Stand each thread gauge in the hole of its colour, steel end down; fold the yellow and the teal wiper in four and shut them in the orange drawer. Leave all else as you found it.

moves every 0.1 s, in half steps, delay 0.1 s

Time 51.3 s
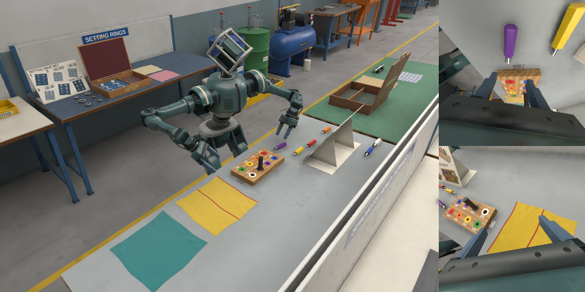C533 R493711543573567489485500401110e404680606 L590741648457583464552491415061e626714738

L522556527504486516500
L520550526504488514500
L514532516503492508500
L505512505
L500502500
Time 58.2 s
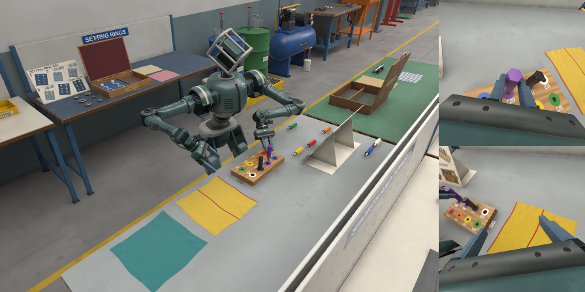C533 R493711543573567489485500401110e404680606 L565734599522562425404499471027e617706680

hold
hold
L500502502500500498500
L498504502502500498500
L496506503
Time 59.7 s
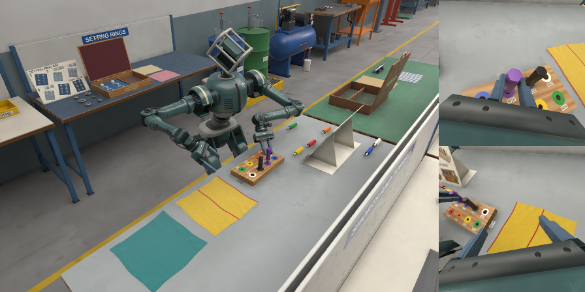C533 R493711543573567489485500401110e404680606 L565738599522562425404501472027e616708680

L500514502
L500516500
L500514500
L500514500502500498500
L498514500e500500498
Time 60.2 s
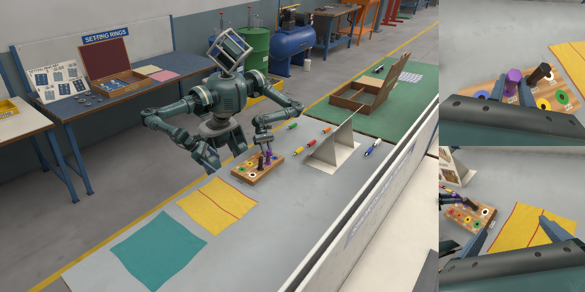C533 R493711543573567489485500401110e404680606 L565741599522562425404501472027e616710680

Le500498498
hold
hold
hold
L500500500500500500523
hold
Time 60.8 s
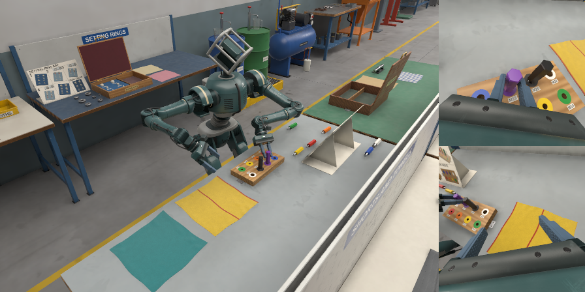C533 R493711543573567489485500401110e404680606 L565743599523562425404502472027e615710680

hold
hold
hold
hold
hold
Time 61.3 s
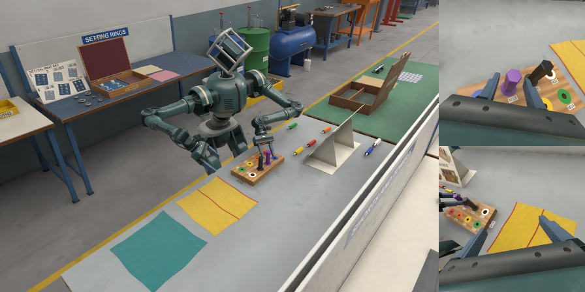C533 R493711543573567489485500401110e404680606 L565743599523562425404502472050e615710680

hold
hold
L496486517
L493472533
L489462540
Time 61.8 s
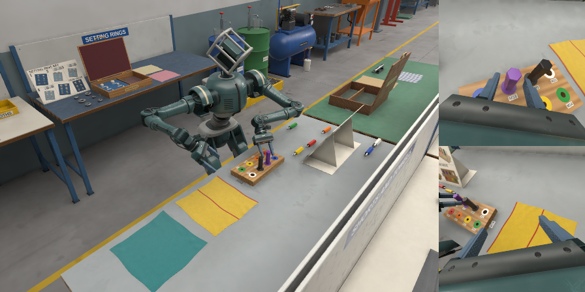C533 R493711543573567489485500401110e404680606 L564741601523563425404502472050e616710680

L491462540500498502511
L507456537501494506500e516480510
L525446535499488510500e525476519
L533442534500486514500e526476525
L533446532500486514500e524480525
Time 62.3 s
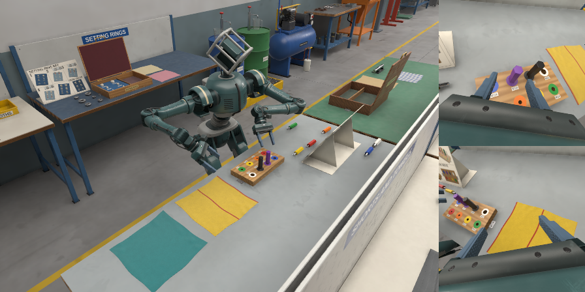C533 R493711543573567489485500401110e404680606 L566729611523563426406496467061e619705683

L521466519
L509486507
hold
hold
hold
L520496513500488512500
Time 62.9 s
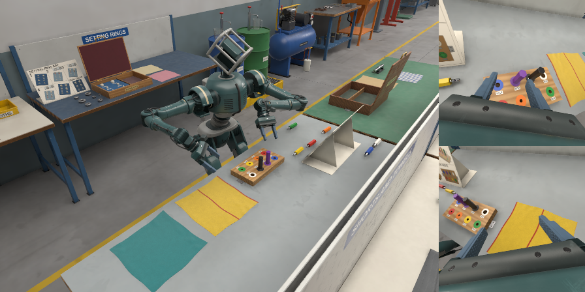C533 R493711543573567489485500401110e404680606 L569723615524565427408492463061e622703687

L542492526499476522500
L555490533498472527500
L553490533498472529500
L553488531498472529500e522496559
L551488531498472529500
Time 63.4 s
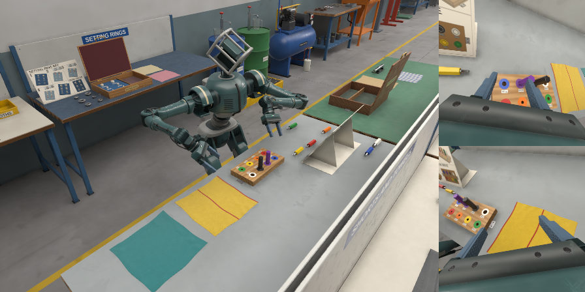C533 R493711543573567489485500401110e404680606 L579721621525568431419475447061e627704697

L553488531500472526500
L553490533500472526500
L553490533498472527500
L551490533498472529500
L551490531500472528500
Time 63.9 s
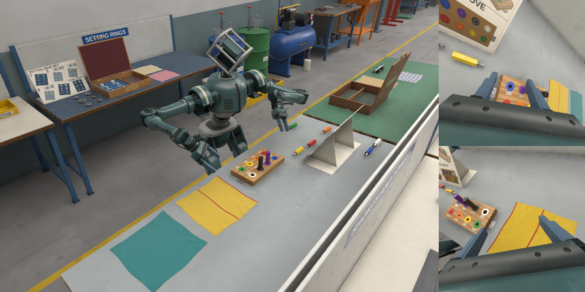C533 R493711543573567489485500401110e404680606 L592718630524572435443457430061e631703714

L553488531500472526500
L553488531498472527500e505478568
L551490531498472527500e503474568
L551490531500474528500
L551490531500474528500
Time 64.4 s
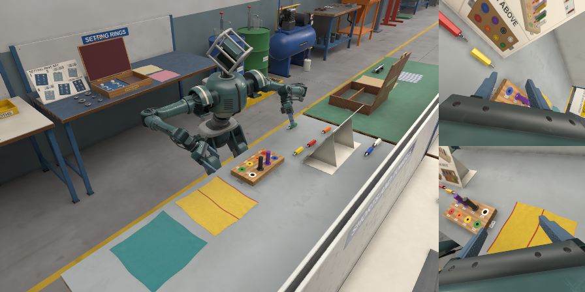C533 R493711543573567489485500401110e404680606 L606715638521577439475444421061e632699731

L553488531498472527500
L551488531498472527500
L551488531500472526500
L551488531500472528500
L551490531500472528500
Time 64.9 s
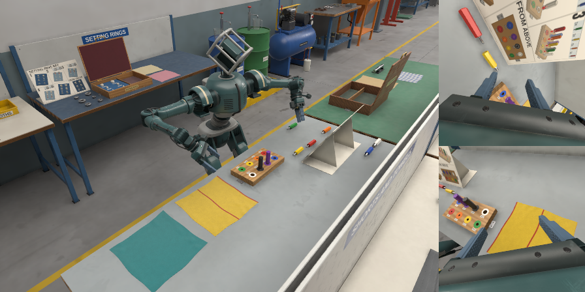C533 R493711543573567489485500401110e404680606 L619712647515580443509441420061e630693746

L551488535498472527500
L546488556498472527500
L543488577500472526500
L541488589500472528500
L541488589498474529500
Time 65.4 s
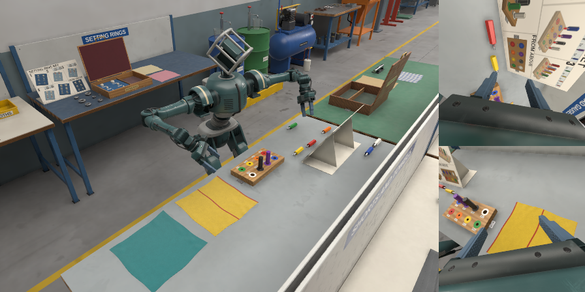C533 R493711543573567489485500401110e404680606 L631709660509583444543446427061e623682763

L540488587498472527500
L538488588500472526500e437450557
L539488590500472528500e444468546
L541490589500474528500
L541490589500472528500
